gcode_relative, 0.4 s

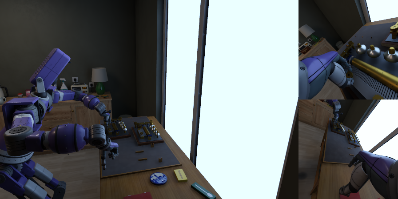R 471 -430 206, 0 0 -100, 54 84 0, 47, tips 15 4 124, 15 89 126, 7 43 74, -10 40 66. L 496 339 86, 2 -1 -100, -36 -93 0, 18, tips 16 -30 124, 24 -63 126, 6 -63 125, -10 -40 59. Base. Camera 453 -1262 748, 25 93 -27, 97 -26 0

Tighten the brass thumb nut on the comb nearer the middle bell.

T1 G91 G1 X0.0 Y0.0 Z0.0 A0.0 B0.0 C0.0 S47.2
T2 G91 G1 X-0.7 Y-0.2 Z-0.7 A1.4 B0.2 C-45.7 S2.4
T2 M100 (thumb) 0.2 -2.8 -1.0
T2 M100 (index) -0.2 1.4 -0.7
T2 M100 (middle) 0.0 1.5 -0.9
T2 M100 (ring) 0.0 -0.9 -1.5
